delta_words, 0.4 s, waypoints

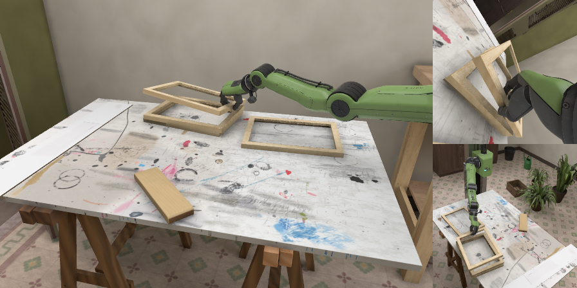R 54 466 1196, 0 87 49, -89 -22 39, 13, tips 15 32 124, 26 57 124, 3 63 125, -11 43 56. Camera 546, 0 47 88, 100 0 0

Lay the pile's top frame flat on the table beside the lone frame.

R up 101 tipaway 1 tipleft 1 close 13t508540479i494482492m502478488r500499500
